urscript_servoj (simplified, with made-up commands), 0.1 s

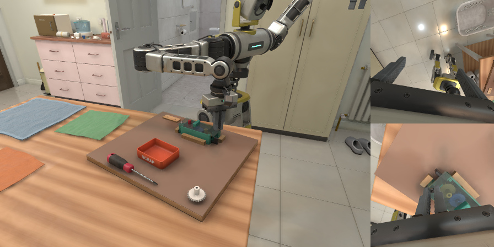R joints 91 104 -91 131 -90 90 -134, 262 -403 1004, 0 0 -100, -33 -94 0, 9. L joints -20 147 48 70 140 -114 27, 386 265 1375, 0 0 -100, 0 -100 0, 110. Torso joints 461. Base. Camera 733 -957 1400, -67 57 -47, 65 76 0
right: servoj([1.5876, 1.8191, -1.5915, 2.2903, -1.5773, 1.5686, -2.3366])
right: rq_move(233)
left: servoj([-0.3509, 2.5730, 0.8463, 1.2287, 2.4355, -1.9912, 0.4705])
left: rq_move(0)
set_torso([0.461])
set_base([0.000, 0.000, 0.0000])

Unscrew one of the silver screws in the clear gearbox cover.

right: servoj([1.5575, 1.8190, -1.5659, 2.2896, -1.5733, 1.5610, -2.7735])
right: rq_move(240)
set_base([0.000, 0.000, 0.0001])
